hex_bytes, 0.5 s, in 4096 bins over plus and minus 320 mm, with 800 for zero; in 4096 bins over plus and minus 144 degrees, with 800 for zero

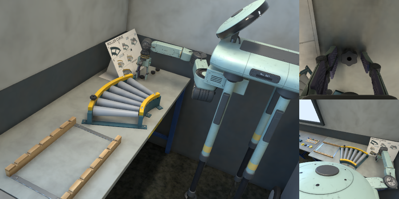R 66 866 1706, 0 100 0, 92 0 -39, 52. Base. Camera 1668, 7 53 85, 99 -14 0

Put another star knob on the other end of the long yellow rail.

8008017FD800800800CD8800800800
